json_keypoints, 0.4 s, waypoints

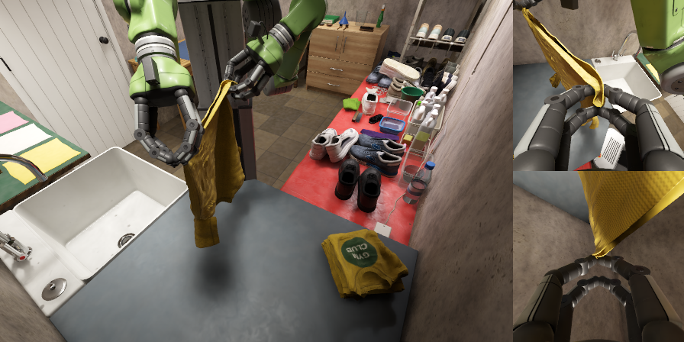R 761 50 1375, 68 15 -72, -14 99 7, 0, tips 18 -9 146, 18 7 145, -18 6 144, -18 -5 144. L 483 116 1349, 35 -74 -58, -81 -54 21, 0, tips 18 8 144, 18 -8 143, -18 -5 143, -18 5 142. Base. Camera 1054 187 1621, -72 -3 -69, 0 100 -5
{"right": {"points": [678.8, 32.0, 1461.1, 762.0, 40.6, 1374.5, 759.1, 60.3, 1376.0], "thumb": [18.1, -9.1, 145.7], "index": [18.4, 6.5, 144.9], "middle": [-18.4, 5.8, 144.5], "ring": [-18.4, -5.1, 144.4]}, "left": {"points": [441.4, 204.9, 1418.5, 474.8, 110.6, 1351.5, 491.0, 121.5, 1347.3], "thumb": [18.1, 8.3, 144.0], "index": [18.4, -7.6, 143.5], "middle": [-18.4, -5.1, 142.6], "ring": [-18.4, 4.6, 142.4]}, "base": [0.0, 0.0, 0.000]}

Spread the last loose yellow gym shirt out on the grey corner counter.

{"right": {"points": [678.8, 34.3, 1461.1, 762.0, 42.6, 1374.5, 759.2, 62.3, 1375.9], "thumb": [18.1, 2.6, 140.3], "index": [18.4, -8.6, 137.7], "middle": [-18.4, -7.6, 138.2], "ring": [-18.4, 8.9, 137.4]}, "left": {"points": [441.9, 206.4, 1418.1, 475.3, 112.0, 1351.2, 491.5, 122.8, 1346.9], "thumb": [18.1, -13.7, 131.0], "index": [18.4, 23.4, 123.5], "middle": [-18.4, 23.1, 124.5], "ring": [-18.4, -23.2, 124.3]}, "base": [11.8, -9.8, 0.206]}
